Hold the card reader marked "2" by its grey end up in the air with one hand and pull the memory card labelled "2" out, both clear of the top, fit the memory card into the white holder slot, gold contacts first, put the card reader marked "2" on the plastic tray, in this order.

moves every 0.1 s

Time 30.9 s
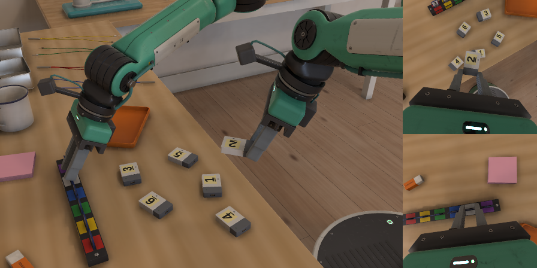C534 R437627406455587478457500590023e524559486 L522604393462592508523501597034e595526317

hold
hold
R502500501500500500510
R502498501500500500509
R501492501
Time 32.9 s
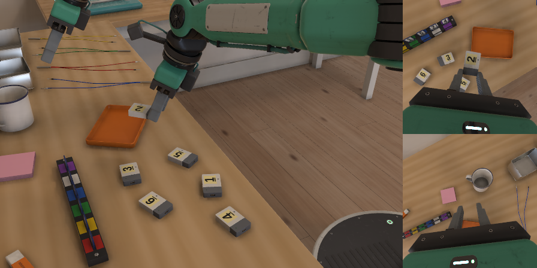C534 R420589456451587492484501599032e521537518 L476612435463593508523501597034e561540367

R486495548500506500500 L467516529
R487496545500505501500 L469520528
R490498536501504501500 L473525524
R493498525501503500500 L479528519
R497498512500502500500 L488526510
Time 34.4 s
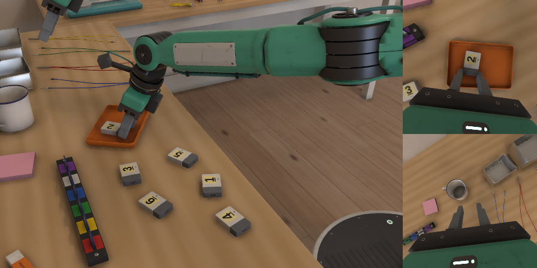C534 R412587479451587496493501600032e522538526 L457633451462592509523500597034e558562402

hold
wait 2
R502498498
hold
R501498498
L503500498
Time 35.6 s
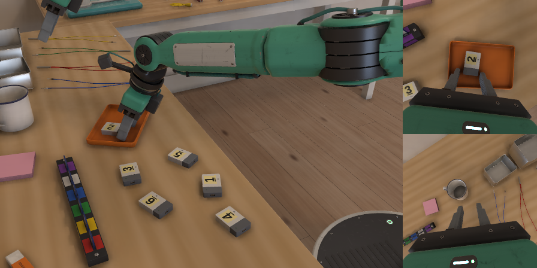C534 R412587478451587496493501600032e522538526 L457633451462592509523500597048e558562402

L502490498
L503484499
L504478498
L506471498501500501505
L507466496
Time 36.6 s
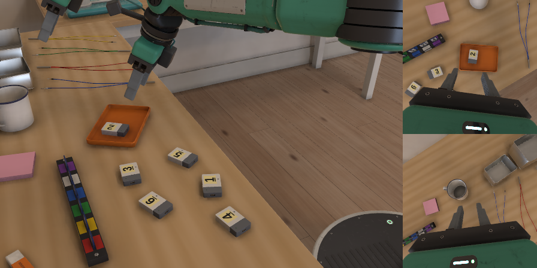C534 R412587478450587496493501600032e522538526 L466604447461592508523501597060e558541383

hold
hold
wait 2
L502498499
hold
hold
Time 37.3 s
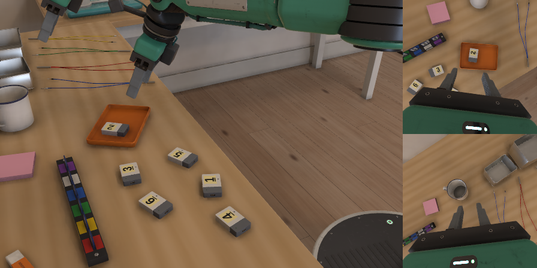C534 R412587478451587496493501600032e522538526 L467603446462592508523501597061e558539381

hold
hold
hold
L502499498
hold
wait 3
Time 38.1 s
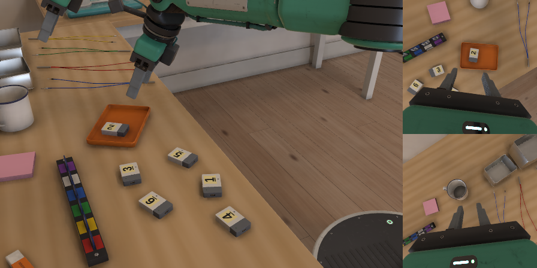C534 R412587478451587496493501600032e522538526 L467603446462592508523501597061e558539381

hold
hold
hold
hold
hold
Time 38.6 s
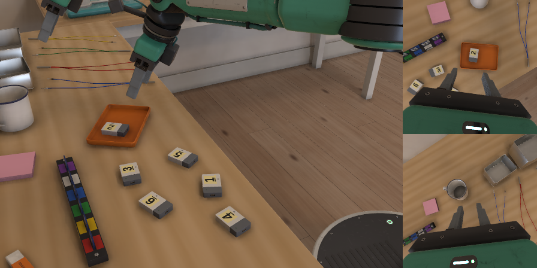C534 R412587478451587496493501600032e522538526 L467603446462592508523501597061e558539381

done
